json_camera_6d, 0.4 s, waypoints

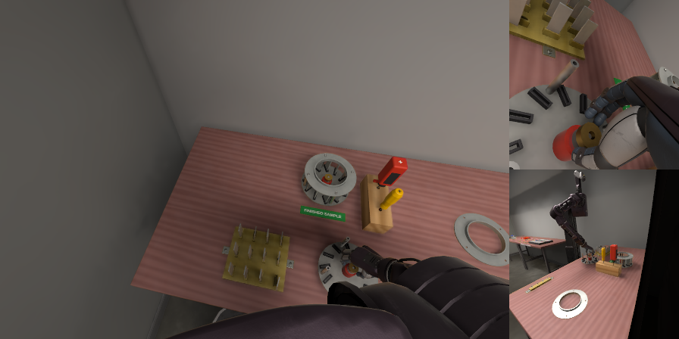R 282 283 681, 1 54 84, -66 -63 41, 34, tips 13 16 105, 20 62 106, 5 62 105, -8 33 55, -18 33 48. Base. Head -14 56. Camera 797, 0 -55 -83
{"arm": {"position": [0.282, 0.283, 0.681], "rotation": [-0.754, 0.555, -0.352, -0.657, -0.631, 0.411], "gripper": 0.034, "thumb": [0.013, 0.016, 0.105], "index": [0.020, 0.062, 0.106], "middle": [0.005, 0.062, 0.105], "ring": [-0.008, 0.033, 0.055], "little": [-0.018, 0.033, 0.048]}, "base": [0.000, 0.000, 0.000], "head": [-0.236, 0.986]}

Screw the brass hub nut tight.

{"arm": {"position": [0.286, 0.284, 0.679], "rotation": [0.116, 0.833, -0.541, -0.993, 0.097, -0.063], "gripper": 0.032, "thumb": [0.012, 0.016, 0.105], "index": [0.020, 0.059, 0.106], "middle": [0.005, 0.060, 0.105], "ring": [-0.008, 0.033, 0.055], "little": [-0.017, 0.033, 0.049]}, "base": [0.000, 0.000, 0.000], "head": [-0.236, 0.986]}
